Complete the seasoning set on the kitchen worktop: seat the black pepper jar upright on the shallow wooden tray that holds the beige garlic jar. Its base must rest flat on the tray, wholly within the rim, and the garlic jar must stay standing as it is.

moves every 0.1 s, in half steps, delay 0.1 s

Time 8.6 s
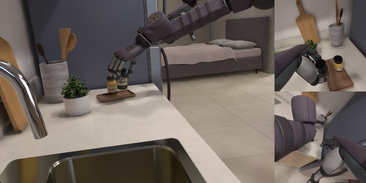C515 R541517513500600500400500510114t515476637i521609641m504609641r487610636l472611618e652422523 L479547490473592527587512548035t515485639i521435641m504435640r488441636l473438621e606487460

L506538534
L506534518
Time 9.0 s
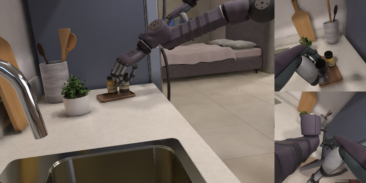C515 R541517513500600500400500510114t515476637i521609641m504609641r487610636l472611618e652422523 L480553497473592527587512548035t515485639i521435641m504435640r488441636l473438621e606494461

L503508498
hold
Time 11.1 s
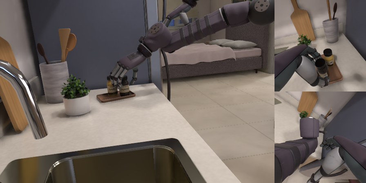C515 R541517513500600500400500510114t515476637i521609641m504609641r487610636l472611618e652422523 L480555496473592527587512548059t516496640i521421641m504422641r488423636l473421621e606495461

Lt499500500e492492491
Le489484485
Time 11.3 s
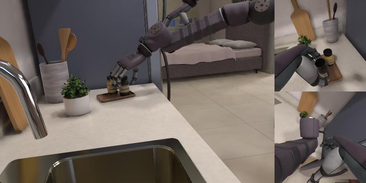C515 R541517513500600500400500510114t515476637i521609641m504609641r487610636l472611618e652422523 L480555497473592527587512548058t516495640i521422641m504422641r488421636l473419621e605495460

Le489478481
Le487478478
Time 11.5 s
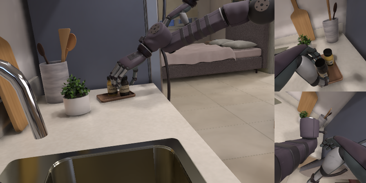C515 R541517513500600500400500510114t515476637i521609641m504609641r487610636l472611618e652422523 L480555496473592527587512548058t515495640i521422641m504422641r488421636l473419621e605492459

Le484482477
Le487482473
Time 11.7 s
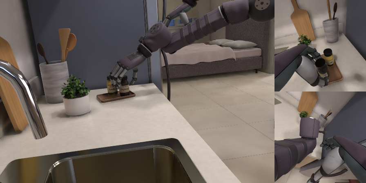C515 R541517513500600500400500510114t515476637i521609641m504609641r487610636l472611618e652422523 L480555496473592527587512548058t515495640i521422641m504422641r488421636l473419621e604491458

L503490498
L504472500e491478480
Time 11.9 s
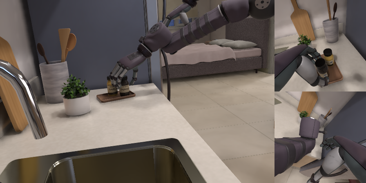C515 R541517513500600500400500510114t515476637i521609641m504609641r487610636l472611618e652422523 L480555496473592527587512548058t515495640i521422641m504422641r488421636l473419621e603490456

L503448498
L503418498
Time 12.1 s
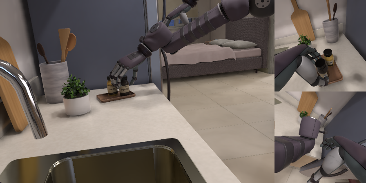C515 R541517513500600500400500510114t515476637i521609641m504609641r487610636l472611618e652422523 L480553497473592527587512548058t515495640i521422641m504422641r488421636l473419621e603486454

L507396496
L513382495
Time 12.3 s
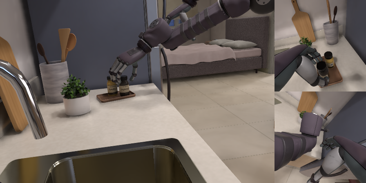C515 R541517513500600500400500510114t515476637i521609641m504609641r487610636l472611618e652422523 L480547496473592527587512548058t515495640i521422641m504422641r488421636l473419621e603482453

L522386490
L535408484
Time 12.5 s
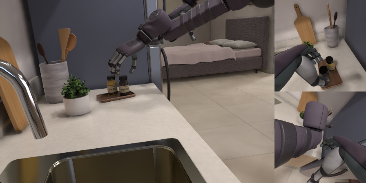C515 R541517513500600500400500510114t515476637i521609641m504609641r487610636l472611618e652422523 L481538496473592527587512548058t515495640i521422641m504422641r488421636l473419621e604476452

L538438482e524418481
L530466487e516446484
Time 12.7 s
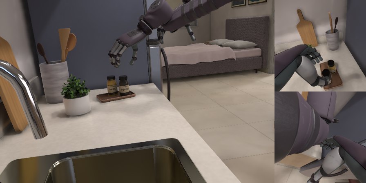C515 R541517513500600500400500510114t515476637i521609641m504609641r487610636l472611618e652422523 L483531495473592527587512548058t515495640i521422641m504422641r488421636l473419621e607468451

hold
L507494496
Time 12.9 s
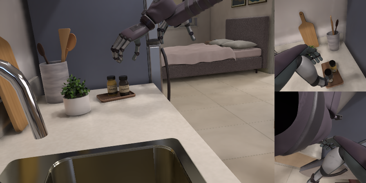C515 R541517513500600500400500510114t515476637i521609641m504609641r487610636l472611618e652422523 L485528494473592527587512548058t515495640i521422641m504422641r488421636l473419621e608466450

hold
hold
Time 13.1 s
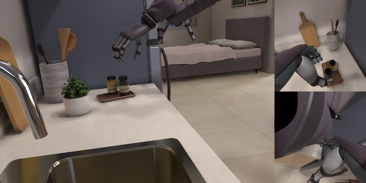C515 R541517513500600500400500510114t515476637i521609641m504609641r487610636l472611618e652422523 L486528494473592527587512548058t515495640i521422641m504422641r488421636l473419621e608464450

hold
hold
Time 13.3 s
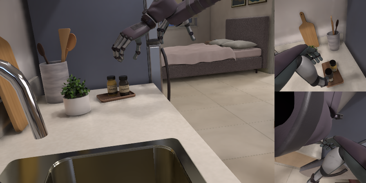C515 R541517513500600500400500510114t515476637i521609641m504609641r487610636l472611618e652422523 L486528494473592527587512548058t515495640i521422641m504422641r488421636l473419621e608464450

hold
hold
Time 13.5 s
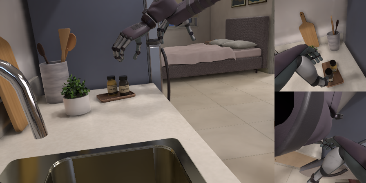C515 R541517513500600500400500510114t515476637i521609641m504609641r487610636l472611618e652422523 L486528494473592527587512548058t515495640i521422641m504422641r488421636l473419621e608464450

hold
hold
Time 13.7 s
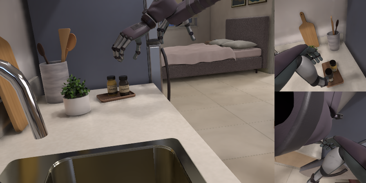C515 R541517513500600500400500510114t515476637i521609641m504609641r487610636l472611618e652422523 L486528494473592527587512548058t515495640i521422641m504422641r488421636l473419621e608464450

hold
hold
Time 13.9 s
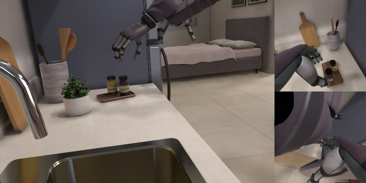C515 R541517513500600500400500510114t515476637i521609641m504609641r487610636l472611618e652422523 L486528494473592527587512548058t515495640i521422641m504422641r488421636l473419621e608464450

done
